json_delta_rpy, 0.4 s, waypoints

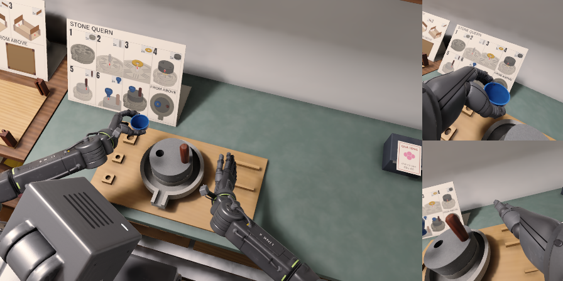R 491 -82 177, 34 72 -60, 90 -43 0, 25, tips 47 87 63, 23 120 81, 4 129 86, -15 122 82, -34 103 72. L 586 164 194, 54 -63 -56, -76 -64 0, 49, tips 12 -8 105, 20 -70 106, 5 -70 105, -8 -35 47, -18 -35 43. Base. Camera -14 -215 1219, 50 13 -85, 28 -96 2

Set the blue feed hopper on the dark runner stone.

{"right": {"position": {"x": 0.2, "y": -0.3, "z": 0.0}, "grip": 0.30, "thumb": {"thumb_x": 0.1, "thumb_y": 0.0, "thumb_z": 0.0}, "ring": {"ring_x": 0.3, "ring_y": -0.8, "ring_z": 0.6}, "little": {"little_x": -0.1, "little_y": 0.1, "little_z": -0.1}}, "left": {"position": {"x": -44.2, "y": -68.9, "z": 4.5}, "rotation": {"roll": -0.2, "pitch": 0.4, "yaw": -13.9}, "grip": 0.43, "thumb": {"thumb_x": 1.5, "thumb_y": -12.7, "thumb_z": -1.1}, "index": {"index_x": -0.4, "index_y": 4.6, "index_z": -0.1}, "middle": {"middle_x": 0.1, "middle_y": 6.3, "middle_z": -1.0}, "ring": {"ring_x": -0.4, "ring_y": 0.6, "ring_z": 0.4}, "little": {"little_x": 0.4, "little_y": 0.0, "little_z": -0.1}}}
